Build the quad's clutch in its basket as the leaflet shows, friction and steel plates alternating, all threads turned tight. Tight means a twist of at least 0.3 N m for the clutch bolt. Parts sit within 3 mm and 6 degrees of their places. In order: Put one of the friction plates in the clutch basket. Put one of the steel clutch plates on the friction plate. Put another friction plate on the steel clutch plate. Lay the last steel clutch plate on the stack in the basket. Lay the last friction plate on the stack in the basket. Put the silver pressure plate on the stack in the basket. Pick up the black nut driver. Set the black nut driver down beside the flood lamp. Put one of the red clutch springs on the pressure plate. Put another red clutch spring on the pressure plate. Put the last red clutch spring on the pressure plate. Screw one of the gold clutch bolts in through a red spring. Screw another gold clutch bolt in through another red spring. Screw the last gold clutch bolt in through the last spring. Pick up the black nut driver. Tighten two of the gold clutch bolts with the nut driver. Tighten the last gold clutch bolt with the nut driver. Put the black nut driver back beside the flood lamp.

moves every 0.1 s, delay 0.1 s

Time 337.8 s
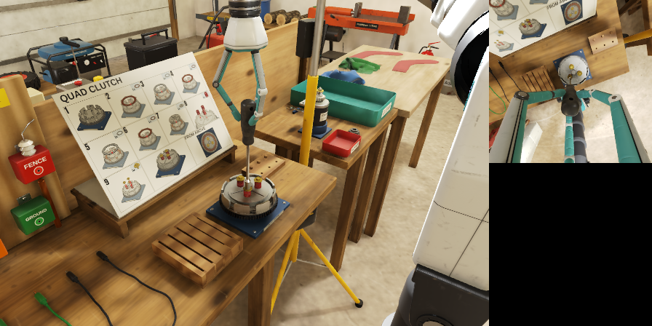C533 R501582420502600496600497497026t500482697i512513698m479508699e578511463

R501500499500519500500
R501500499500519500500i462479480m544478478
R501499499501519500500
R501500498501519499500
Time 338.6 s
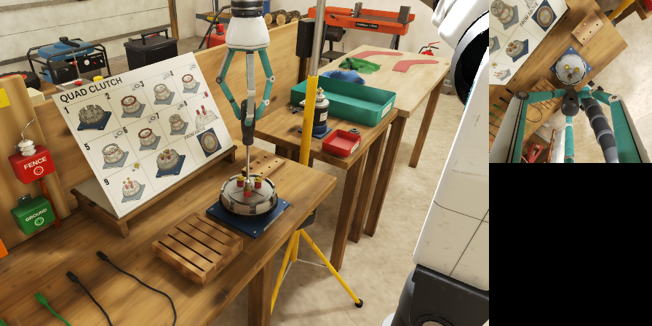C533 R502582420501600495592497460026t500482698i512513698m479508699e580510463

R501500498500519500500
R501500498500519500500
R501500498501519500500
R501500498501519500500
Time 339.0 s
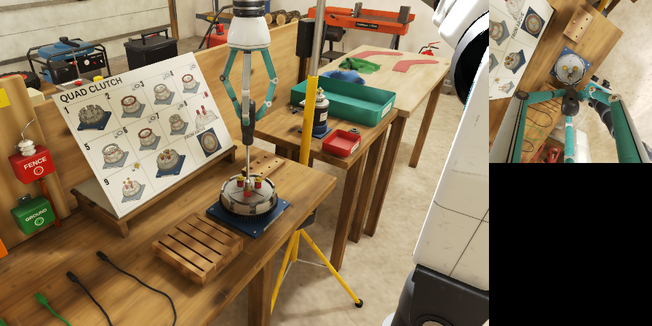C533 R502582420500600495581497442026t500482698i512513698m479508699e581510464

R501500498500519500500
R501500498500519500500
R501500498500519500500t500526491i461480479m544478477
R501499498500519500500
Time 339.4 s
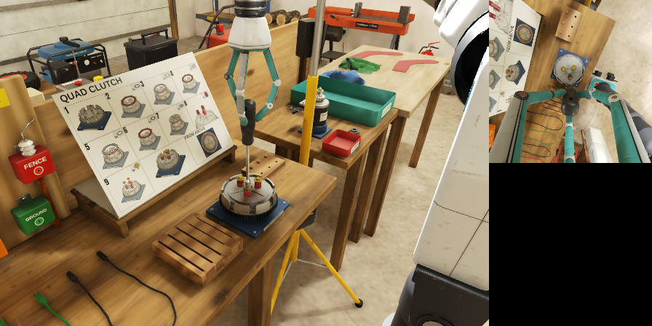C533 R502582420499600495566497425026t500482698i512513698m480508699e582510464

R501500498500519500500
R501500498500520500500
R501500498500520500500
R501500498500520499500i460481479m543476477
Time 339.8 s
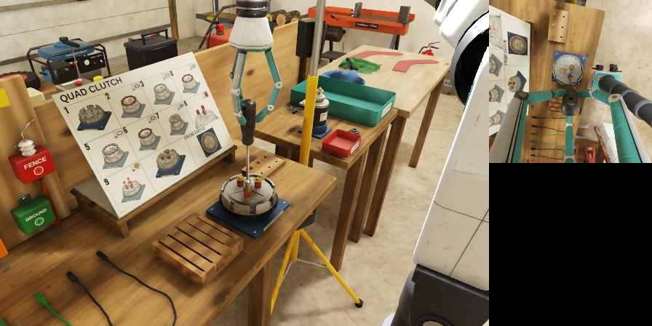C533 R502582420498600496549497413026t500482698i513512698m480509699e582510464

R501500498500517499500
R501499498500513500500
R500499498500510500500
R500500498500508500500
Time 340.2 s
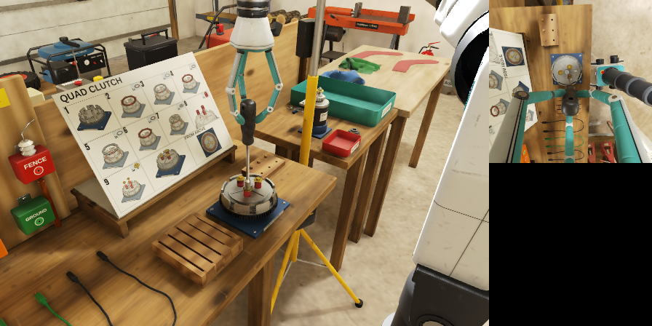C533 R502582420498600496533497406026t500482698i513512698m480509699e583510464

R500500498500507500500i460482479
R500500498500507500500
R501500498500507500500
R501500499500507500500
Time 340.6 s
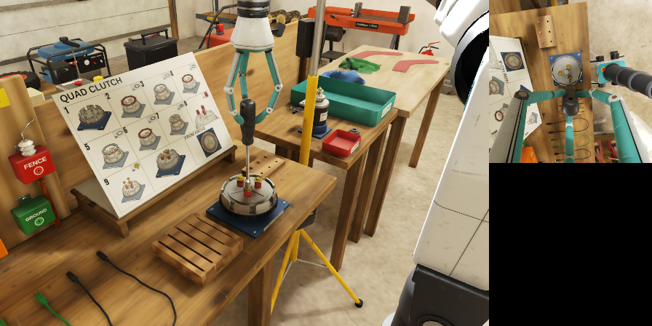C533 R502582419497600496527497404026t500482698i513512698m480509699e582509464

R501499498500507500500
R501500498500507500500t500525491i459483479m542475477
R501500498500507500500
R500500498500507500500
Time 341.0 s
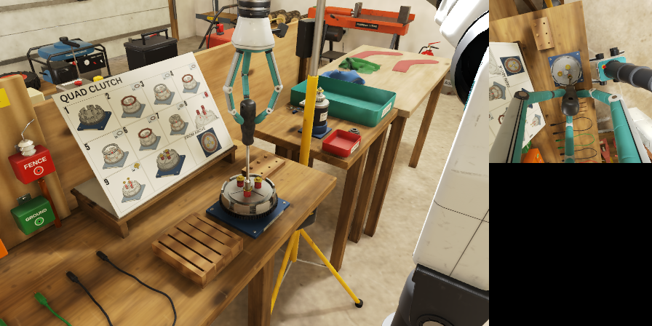C533 R502582419497600496520497402026t500482698i512512698m480508699e583509464

R500500499500506500500
hold
hold
hold
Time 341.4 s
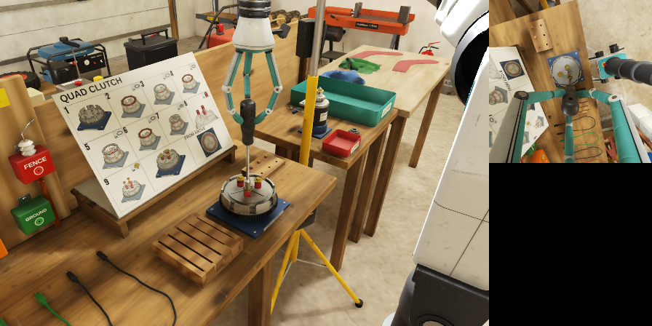C533 R502582419496600496514497401026t500482698i512513698m479508699e583509464

hold
R500500498500503499500
R500500498500506499500
R501500498500509500500
R501500498501511500500
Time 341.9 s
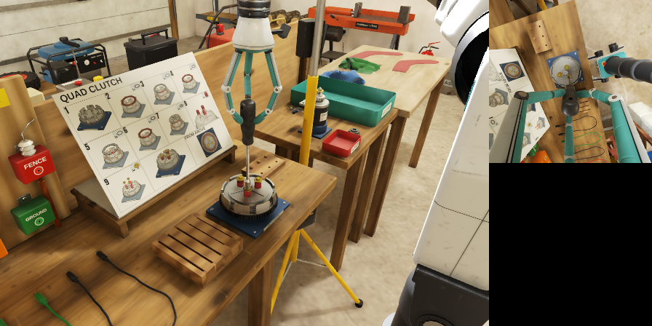C533 R502582419497600496510497401026t500482698i512513698m479508699e583509464

R501499498501511500500i459484479m542474476
R501500498500512500500
R500500498500512500500
R500500498500512500500
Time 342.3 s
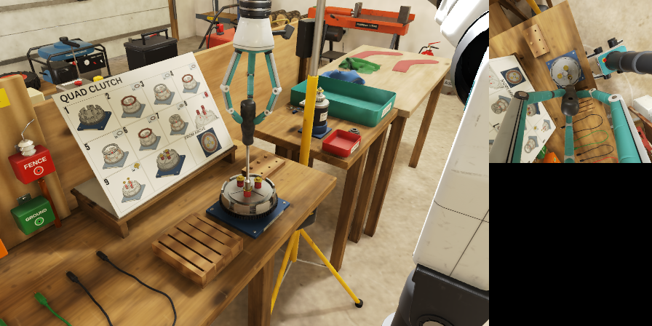C533 R503582419496600497500497400026t500482698i512513698m479508699e583509464

R501499498500512500500
R500500498500512500500
R500500498500512500500
R500500498500512500500
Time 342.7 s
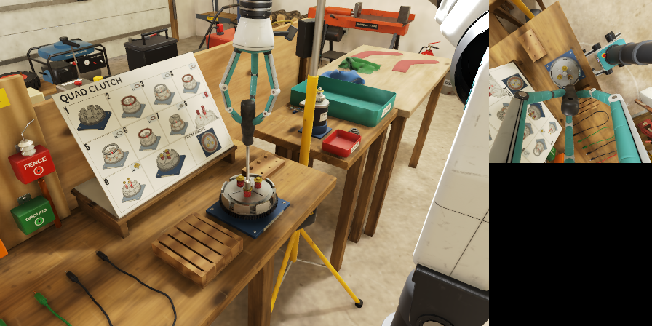C533 R503582419496600498486497401026t500482698i512513698m480508699e583509464

R500500498500512500500
R500499498500512500500
R501500498500511500500t500525492i457486479m540472477
R501500498500509500500
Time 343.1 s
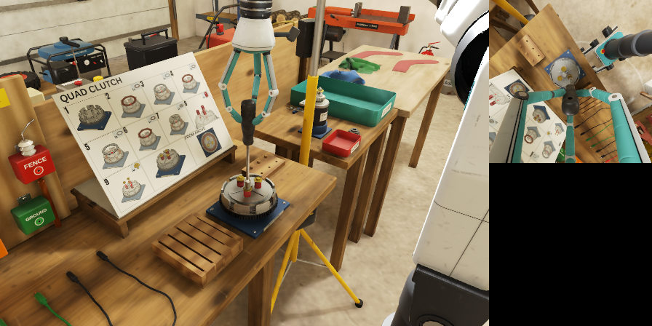C533 R503582419496600498476497403026t500482698i514511698m481510699e583508463

R501500498500507500500i456488479m539469476
R500500498500506500500
R500499498500505500500i455490478m539468475
R500499498500500500500
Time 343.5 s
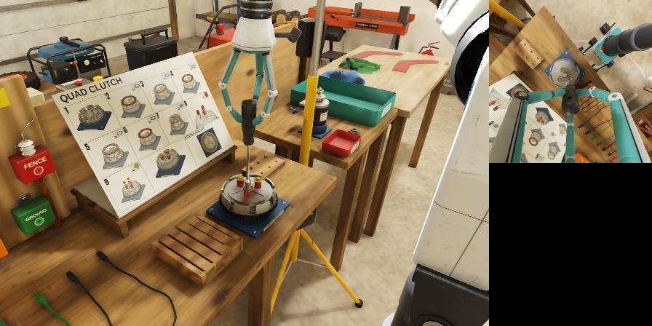C533 R503582419496600498469497405026t500481698i515510698m482510698e583508463

Rt501525491i454491478m538467476
hold
R501499499t501525491i453492478m537467476
hold
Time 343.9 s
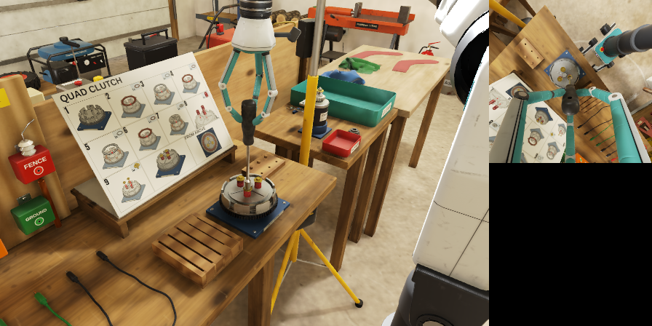C533 R503582419496600498472497404026t500481698i515511698m482510698e583508463

R501499499500501500500t501525491m536466476
R501499498500497500500
R500499499500492500500t501525491i453493478m536465476
R500499499500488500500
R500498499500487500500
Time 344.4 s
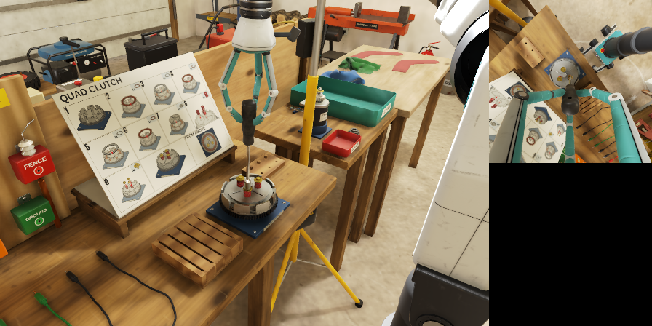C533 R503582419496600498477497403026t500481698i514512698m481508698e583509464

R500495499500491501500
R500491499
R500489499500497501500t501526491i456491479m538469477
R500487498500494500500
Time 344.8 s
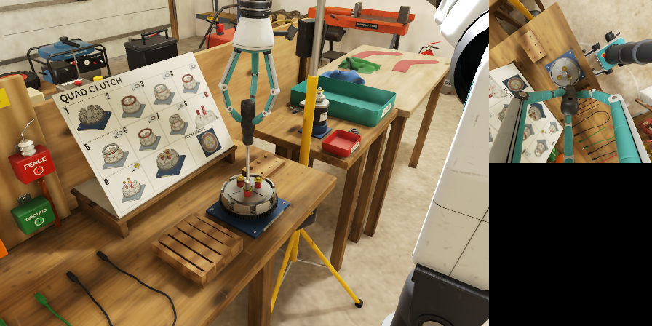C533 R503582419496600498488497401026t500481698i511513698m479506699e583509464

R499487498500487500500t501526491m540469475
R499488498500479500500t500529488i467473481m544481480
R498488498500468500500
R498488499501459500500e499500500
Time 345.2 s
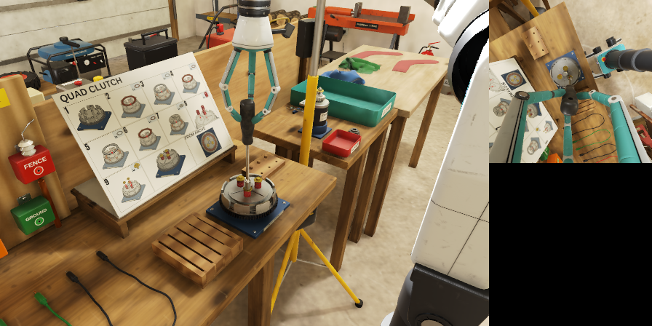C533 R503581420497600497501497400026t500482698i509514698m477505699e582509464

R499496500501448500500e497504500
R497500502501440500500e496505500
R497499503501433500500
R498499503502430500500
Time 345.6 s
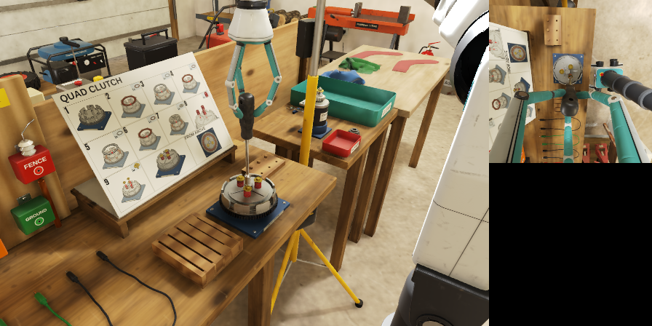C533 R502578420499600497557498418026t500482698i510513698m477506699e580510463

R498498504502428500500
R498498505502427501500i467474481m544480479e500505501
R498498507502427501500
R499499508501427501500
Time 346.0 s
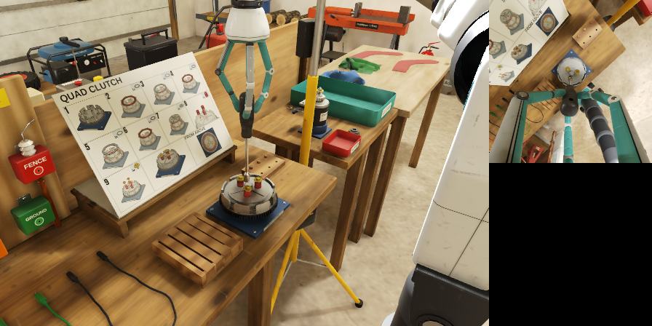C533 R501578422501600498596499472026t500482698i510514698m477506699e579512464

R499499508501427501500
R498499509500427501500
R496499509500427501500e504507502
R495499510500427500500i467475480e501505501
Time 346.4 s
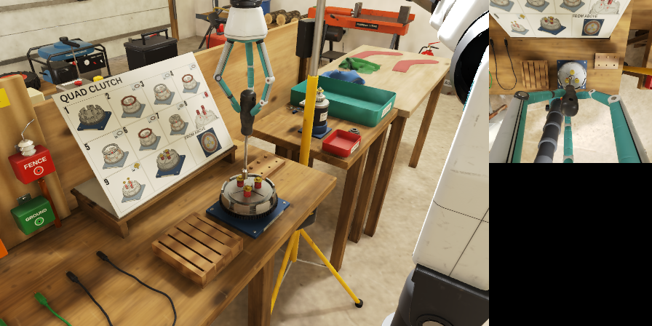C533 R500578425500600499582500557026t500482698i510514698m477506699e579515464

R495499509501427500500
R495499508500427500500
R495499506500428500500
R495499505500429500500
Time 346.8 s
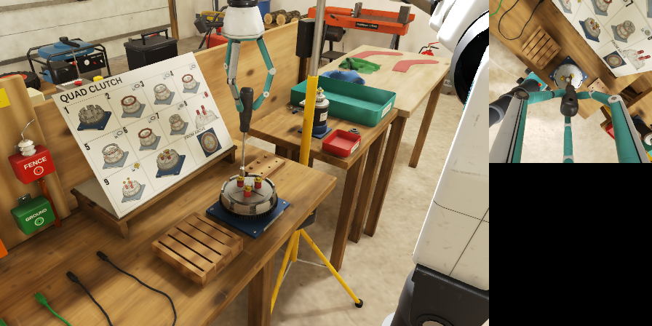C533 R499579428500600500526500597026t500482698i509514698m477506699e579515464

R496500503500433500500e500505501
R496500502500439500500e501504501
R498499501500448500500e500502500
R498499500500457500500
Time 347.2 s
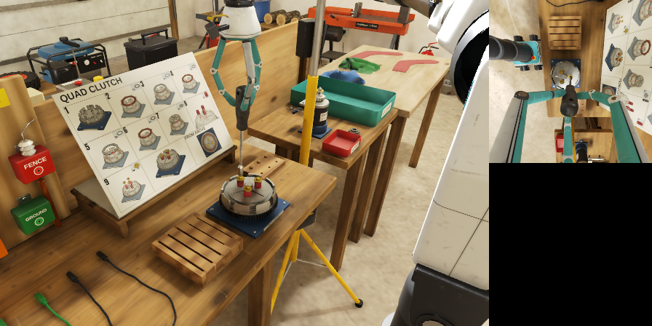C533 R497579430500600500454500589026t500482698i509514698m477506699e578517464

R499499499500468500500
R499499498500477500500
R500499498500486500500
hold
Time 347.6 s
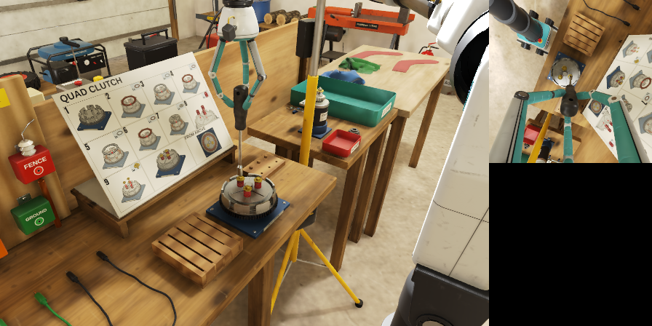C533 R497579430500600500421500562026t500482698i509514698m477506699e577518464

hold
hold
R500498498
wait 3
R500498498t500528489i467476481
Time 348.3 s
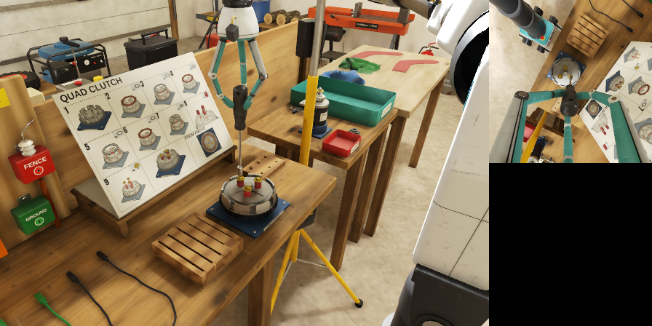C533 R497579430500600500419500558026t500482698i509514698m477506699e577518464

hold
hold
R500499495502498500500
R500499491504497499500
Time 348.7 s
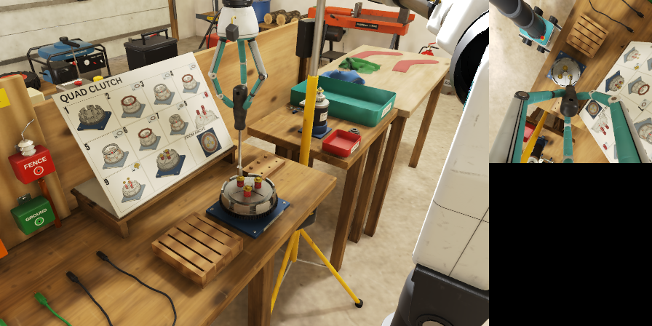C533 R497579430500600500419500558026t500483698i509514698m477506699e577518464

R500501489505496499500
R499501490505497499500
hold
hold
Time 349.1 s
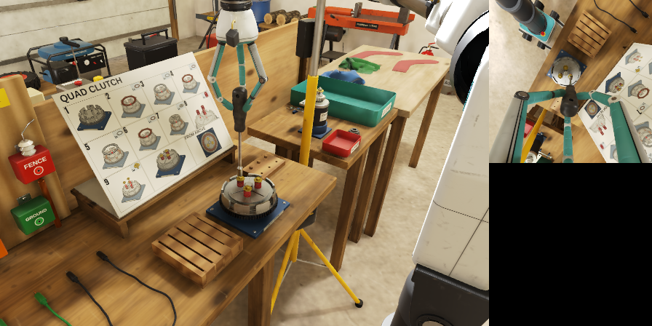C533 R496580428501600505417498555026t500483698i509514698m477506699e575517464

hold
R501499498
R501500498
R502502498
R502503498
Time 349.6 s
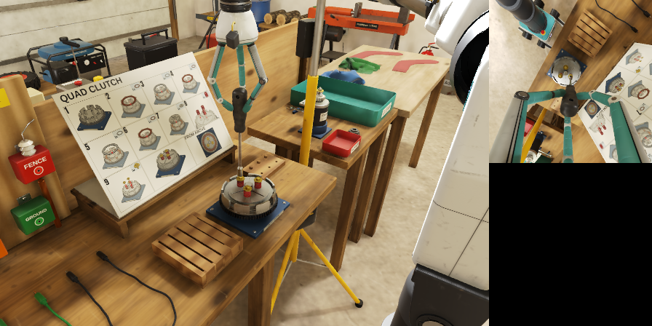C533 R496580428501600506417498555026t500483698i509514698m477506699e574517464

R501504498i468475481m546481478
R500504498
R500504499
hold
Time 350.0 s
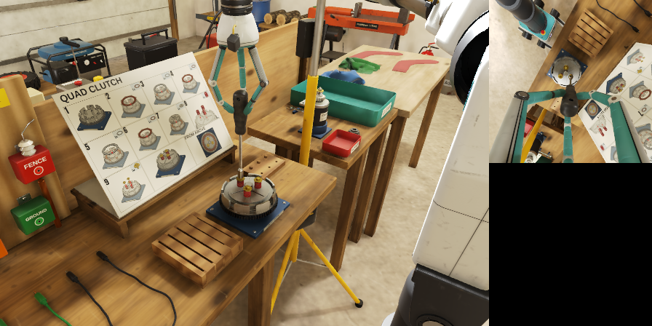C533 R497582428501600505417498555026t500483698i509514698m477506699e574518464

hold
hold
R500500498500501500500
R500500498500507500500
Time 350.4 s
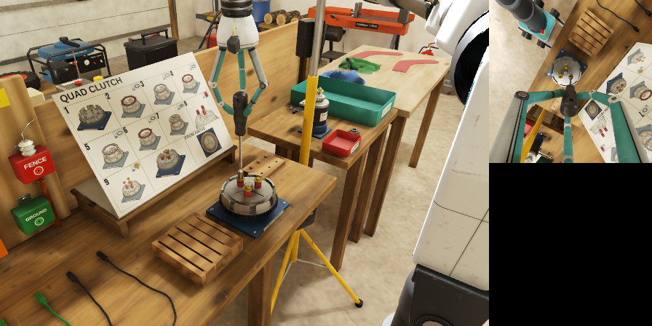C533 R497582428501600505417498555026t500483697i509514698m477506699e574518464

R500500498500515500500
R499500499500521500500
R499500499500525500500
R499500499500526500500
